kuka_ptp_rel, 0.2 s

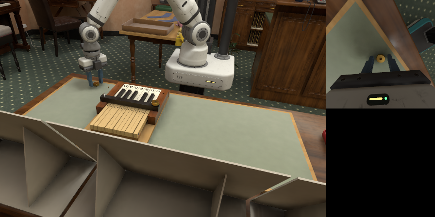R joints 50 35 109 0 37 -109, 384 -390 32, 0 1 -100, -85 53 1, 40. Torso joints 513. Base. Camera 1230 125 529, -81 -19 -55, -25 97 4

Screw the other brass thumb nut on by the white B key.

PTP_REL {A1 0.00, A2 0.14, A3 0.03, A4 0.00, A5 -0.16, A6 0.00}
